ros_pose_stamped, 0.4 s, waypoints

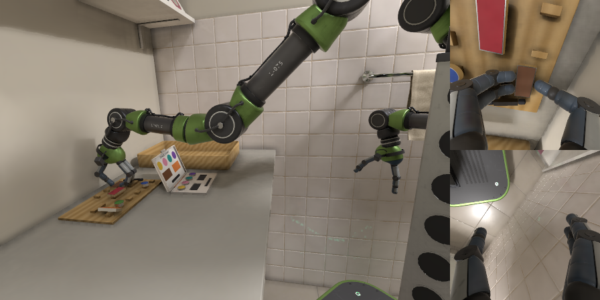R 175 -226 738, 31 0 -95, 95 0 31, 126, tips 0 -75 146, 12 74 147, -12 74 147. L 609 628 809, -2 -3 -100, 67 74 -4, 28, tips 0 23 129, 12 -22 131, -12 -22 131. Base. Camera -248 741 1130, 81 -52 -26, -56 -83 -5
right_pose: {position: {x: 0.1749, y: -0.2260, z: 0.7382}, orientation: {x: 0.700, y: 0.697, z: 0.112, w: 0.111}}
right_gripper: {position: 0.1261}
right_thumb: {thumb_x: 0.0000, thumb_y: -0.0749, thumb_z: 0.1456}
right_index: {index_x: 0.0115, index_y: 0.0737, index_z: 0.1467}
right_middle: {middle_x: -0.0115, middle_y: 0.0737, middle_z: 0.1467}
left_pose: {position: {x: 0.6087, y: 0.6282, z: 0.8095}, orientation: {x: -0.357, y: -0.934, z: 0.018, w: 0.005}}
left_gripper: {position: 0.0276}
left_thumb: {thumb_x: 0.0000, thumb_y: 0.0226, thumb_z: 0.1293}
left_index: {index_x: 0.0115, index_y: -0.0218, index_z: 0.1308}
left_middle: {middle_x: -0.0115, middle_y: -0.0224, middle_z: 0.1311}
base: {forward: 0.0000, left: 0.0000, turn_left: 0.000}

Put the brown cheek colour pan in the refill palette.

right_pose: {position: {x: 0.1751, y: -0.2258, z: 0.7383}, orientation: {x: 0.700, y: 0.697, z: 0.112, w: 0.111}}
right_index: {index_x: 0.0115, index_y: 0.0736, index_z: 0.1468}
right_middle: {middle_x: -0.0115, middle_y: 0.0736, middle_z: 0.1468}
left_pose: {position: {x: 0.6078, y: 0.6273, z: 0.8070}, orientation: {x: -0.357, y: -0.934, z: 0.021, w: 0.006}}
left_gripper: {position: 0.0215}
left_thumb: {thumb_x: 0.0000, thumb_y: 0.0203, thumb_z: 0.1293}
left_index: {index_x: 0.0115, index_y: -0.0181, index_z: 0.1303}
left_middle: {middle_x: -0.0115, middle_y: -0.0186, middle_z: 0.1305}
base: {forward: 0.0001, left: 0.0000, turn_left: 0.000}
